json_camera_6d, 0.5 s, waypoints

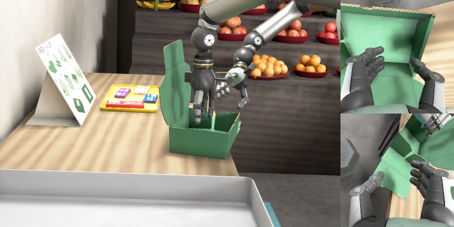R 225 -51 1869, -27 72 -64, -75 -57 -33, 60, tips 0 -40 145, 23 38 146, 0 38 146, -23 38 146. L 92 6 1560, -3 96 27, -26 25 -93, 60, tips 0 39 145, 23 -38 147, 0 -38 147, -23 -38 147. Base. Camera 1309, 4 -96 -27
{"right": {"position": [0.225, -0.051, 1.869], "rotation": [0.601, -0.390, -0.698, -0.751, -0.573, -0.327], "gripper": 0.060, "thumb": [0.000, -0.040, 0.145], "index": [0.023, 0.038, 0.146], "middle": [0.000, 0.038, 0.146], "ring": [-0.023, 0.038, 0.146]}, "left": {"position": [0.092, 0.006, 1.560], "rotation": [0.965, 0.100, -0.242, -0.260, 0.254, -0.932], "gripper": 0.060, "thumb": [0.000, 0.039, 0.145], "index": [0.023, -0.038, 0.147], "middle": [0.000, -0.038, 0.147], "ring": [-0.023, -0.038, 0.147]}, "base": [0.000, 0.000, 0.000]}

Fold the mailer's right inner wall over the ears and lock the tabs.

{"right": {"position": [0.247, -0.027, 1.931], "rotation": [0.892, 0.074, -0.446, -0.345, -0.527, -0.777], "gripper": 0.060, "thumb": [0.000, -0.040, 0.145], "index": [0.023, 0.037, 0.147], "middle": [0.000, 0.038, 0.146], "ring": [-0.023, 0.038, 0.146]}, "left": {"position": [0.092, 0.076, 1.592], "rotation": [0.965, 0.101, -0.242, -0.261, 0.256, -0.931], "gripper": 0.061, "thumb": [0.000, 0.040, 0.145], "index": [0.023, -0.038, 0.147], "middle": [0.000, -0.039, 0.147], "ring": [-0.023, -0.039, 0.147]}, "base": [0.000, 0.000, 0.000]}
